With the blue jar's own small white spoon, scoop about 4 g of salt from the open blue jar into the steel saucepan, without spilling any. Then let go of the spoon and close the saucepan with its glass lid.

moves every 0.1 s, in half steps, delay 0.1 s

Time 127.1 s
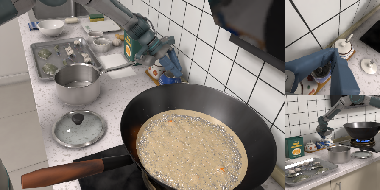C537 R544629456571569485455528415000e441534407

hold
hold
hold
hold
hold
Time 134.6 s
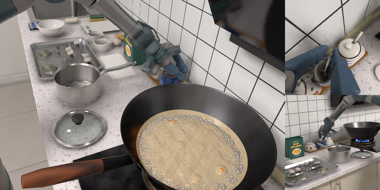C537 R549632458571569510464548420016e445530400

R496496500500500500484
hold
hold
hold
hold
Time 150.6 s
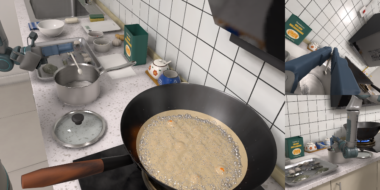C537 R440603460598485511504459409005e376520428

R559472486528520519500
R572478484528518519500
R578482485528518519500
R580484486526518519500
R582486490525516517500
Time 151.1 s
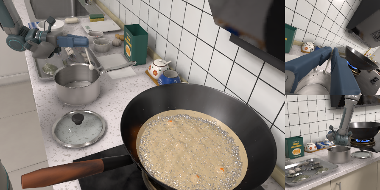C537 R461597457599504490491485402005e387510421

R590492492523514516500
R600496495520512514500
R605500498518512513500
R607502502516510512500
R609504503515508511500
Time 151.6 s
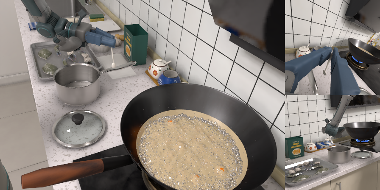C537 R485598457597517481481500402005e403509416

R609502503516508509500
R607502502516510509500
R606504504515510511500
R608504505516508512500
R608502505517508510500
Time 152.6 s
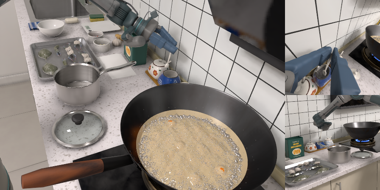C537 R541605459585544471459523412005e433530412

R533564496509506508500
R518562497503504502500
R508556498497500498500
R503546499495500497500
R502536501
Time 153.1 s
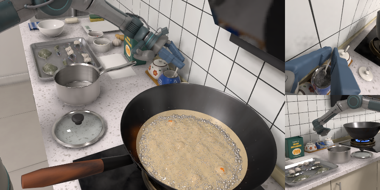C537 R547621458583546469455523414005e438545414

R500528500508498502500
R500520496519496507500
R501516494529496510500
R501518494533496515500
R500518500533496515500
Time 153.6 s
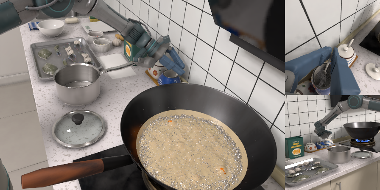C537 R548628458580556481455536418005e441541410

R500518504531496511500
R499516506531496511500
R498514503531496511500
R498508499532498512500
R500504496531500514500
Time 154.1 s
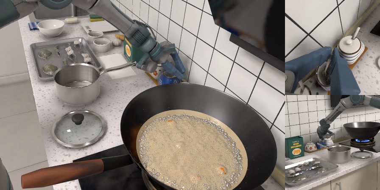C537 R548633459574567501453553430005e444534404

R500500488530502513500
R497496482526504511500
R492488474523508509500
R486484471518512506500
R485476470512516503500
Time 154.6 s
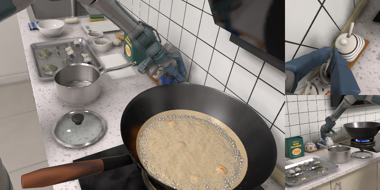C537 R548632455568572513444563446005e445526397

R483470469510518503500
R483466469512516503500
R486468469514512504500
R490476473514508504500
R496482484510504503500
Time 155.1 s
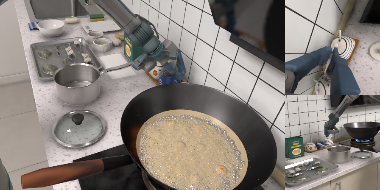C537 R545624447568572513436567462005e443517392

R498490492
hold
hold
R497496498501500498500
hold
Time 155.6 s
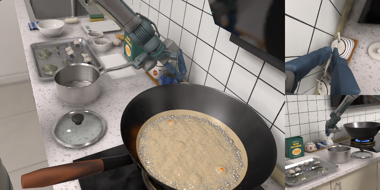C537 R545624446567573514436567463005e443516391

hold
hold
hold
hold
hold
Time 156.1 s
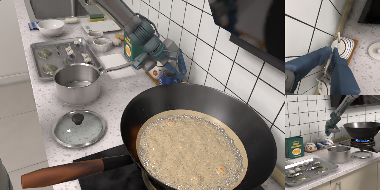C537 R545624446568572514436567463005e443516391

hold
hold
hold
hold
hold
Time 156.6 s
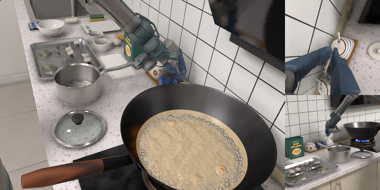C537 R545624446568572514436567463005e443516391

hold
hold
hold
hold
hold
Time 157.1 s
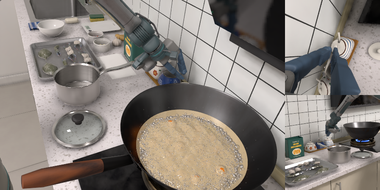C537 R545624446568572514436567463005e443516391

hold
hold
hold
hold
hold
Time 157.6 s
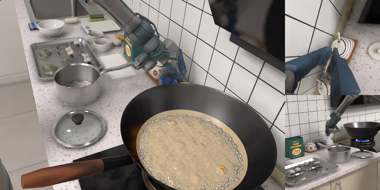C537 R545624446568572514436567463005e443516391

hold
hold
hold
hold
hold
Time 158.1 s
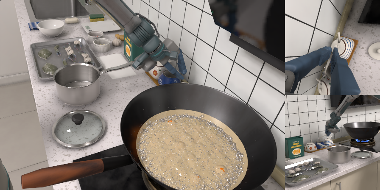C537 R545624446568572514436567463005e443516391

hold
hold
hold
hold
hold
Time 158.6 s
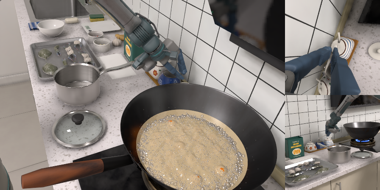C537 R545624446568572514436567463005e443516391

hold
hold
hold
hold
hold
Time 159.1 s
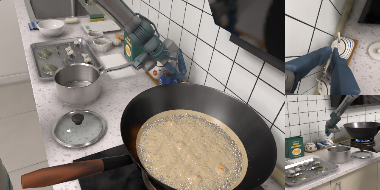C537 R545624446568572514436567463005e443516391

hold
hold
hold
hold
hold
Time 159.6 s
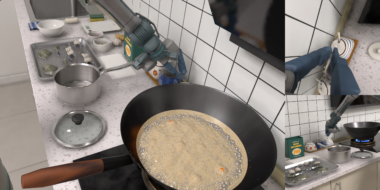C537 R545624446568572514436567463005e443516391

hold
hold
hold
hold
hold
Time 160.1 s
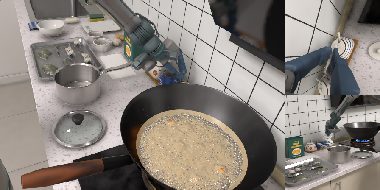C537 R545624446568572514436567463005e443516391

hold
hold
hold
hold
hold
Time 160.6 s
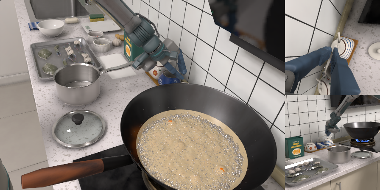C537 R545624446568572514436567463005e443516391

hold
hold
hold
R491490495500498500500
R484480488498496499500
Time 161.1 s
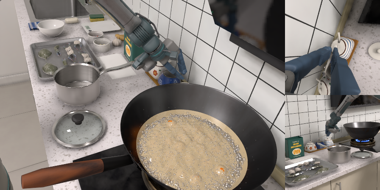C537 R545623446567572514436567463005e442515391

R470470480497494498500
R454466476497494498500
R432472477498494499500
R415482476498494499500
R405492477497496498500
